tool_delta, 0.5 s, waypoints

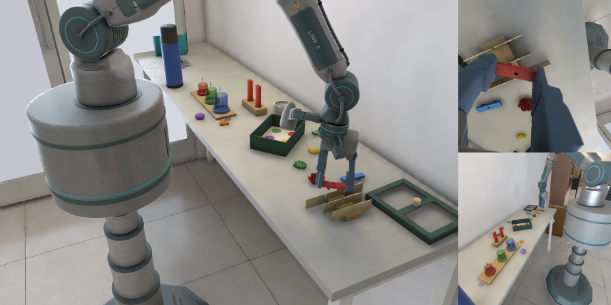R 216 595 851, -9 100 1, -96 -9 27, 56. Base. Camera 685, -2 51 86, 100 4 0

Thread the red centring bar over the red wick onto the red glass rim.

R391589494499497517494 B500500500
